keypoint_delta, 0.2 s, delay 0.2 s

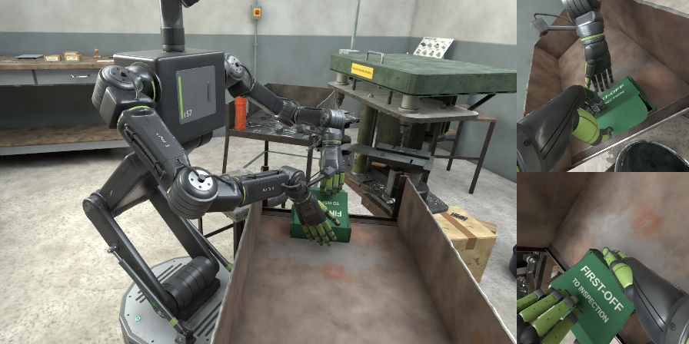R 208 544 925, 33 41 85, 35 78 -52, 30, tips 56 104 75, 27 144 97, 4 154 102, -17 145 97, -40 123 85. L 227 502 996, 3 99 16, 11 -16 98, 36, tips 15 -21 125, 21 -73 125, 4 -73 125, -12 -74 122, -28 -76 109. Base. Camera 1253, 1 41 91, 100 -2 0

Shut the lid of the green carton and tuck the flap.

R500500500501504498498496503t500500500i500500500m500500500r500500500l499500501 L503508525492514456491491446t500500500i500500500m500500500r500500500l500500500 B500500500
